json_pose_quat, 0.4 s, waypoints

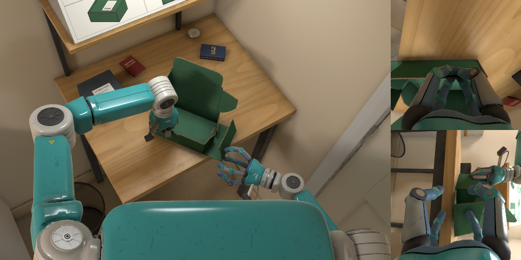R 402 -85 871, 44 89 -10, 67 -25 70, 63, tips 0 -38 123, 38 0 123, 0 38 123, -38 0 123. L 492 98 918, 6 -4 -100, -30 95 -5, 0, tips 0 6 122, 7 0 122, 0 -8 122, -7 0 122. Base. Camera -149 93 2031, 50 -7 -87, -3 -100 6
{"right": {"position": [0.402, -0.085, 0.871], "rotation": [0.110, -0.433, -0.604, -0.660], "gripper": 0.063, "thumb": [0.000, -0.038, 0.123], "index": [0.038, 0.000, 0.123], "middle": [0.000, 0.038, 0.123], "ring": [-0.038, 0.000, 0.123]}, "left": {"position": [0.492, 0.098, 0.918], "rotation": [0.028, -0.155, 0.987, -0.023], "gripper": 0.000, "thumb": [0.000, 0.006, 0.122], "index": [0.007, 0.000, 0.122], "middle": [0.000, -0.008, 0.122], "ring": [-0.007, 0.000, 0.122]}, "base": [0.000, 0.000, 0.000]}

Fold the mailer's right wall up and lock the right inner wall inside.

{"right": {"position": [0.411, -0.071, 0.880], "rotation": [0.110, -0.438, -0.611, -0.650], "middle": [0.000, 0.039, 0.124]}, "left": {"position": [0.490, 0.098, 0.905], "rotation": [0.025, -0.151, 0.988, -0.021], "thumb": [0.000, -0.018, 0.104], "index": [-0.025, 0.000, 0.094], "middle": [0.000, 0.025, 0.093], "ring": [0.026, 0.000, 0.093]}, "base": [0.000, 0.000, -0.001]}
